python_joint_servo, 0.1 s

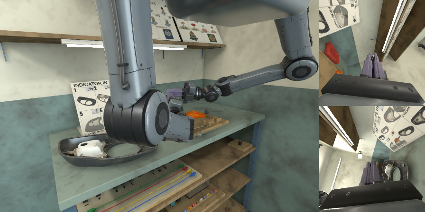R joints -15 38 -18 101 -27 33 -94, 405 -136 1067, 52 85 7, 35 -14 -92, 4. L joints -5 3 -60 76 35 40 -99, 383 -119 1054, 80 -47 38, -47 -9 88, 8. Torso joints 620. Base. Camera -224 364 1217, 79 -55 -26, -58 -82 -2
right.servo_j([-0.262, 0.665, -0.309, 1.770, -0.465, 0.579, -1.634])
right.gripper.move(0.004)
left.servo_j([-0.087, 0.049, -1.046, 1.318, 0.603, 0.699, -1.730])
left.gripper.move(0.008)
torso.move(0.620)
base.move(0.000, 0.000, 0.000)

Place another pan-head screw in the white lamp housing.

right.gripper.move(0.017)
left.gripper.move(0.007)
